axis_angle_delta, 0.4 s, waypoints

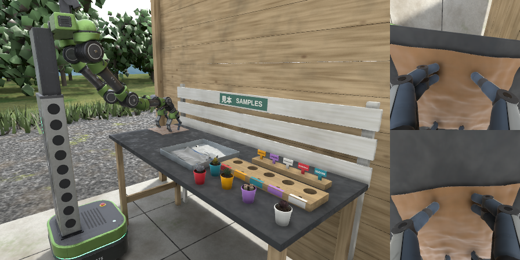R 713 -64 826, 0 0 -100, -100 0 0, 59, tips 0 -39 145, 12 38 146, -12 38 146. L 712 117 825, 0 0 -100, 100 2 0, 59, tips 0 39 145, 12 -37 146, -12 -37 146. Base. Camera -306 -1740 1320, 57 78 -25, 81 -59 -1

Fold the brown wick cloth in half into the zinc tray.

right position: 0.1 0.0 -0.2; rotation: 0.12 -0.99 0.10 0.1; gripper: 6.0; thumb: 0.0 0.0 0.0; index: 0.0 0.0 0.0; middle: 0.0 0.0 0.0
left position: 0.0 0.0 -0.2; rotation: -0.06 -1.00 0.07 0.1; gripper: 6.0; thumb: 0.0 0.0 0.0; index: 0.0 0.0 0.0; middle: 0.0 0.0 0.0
base: 0.0 0.0 0.0
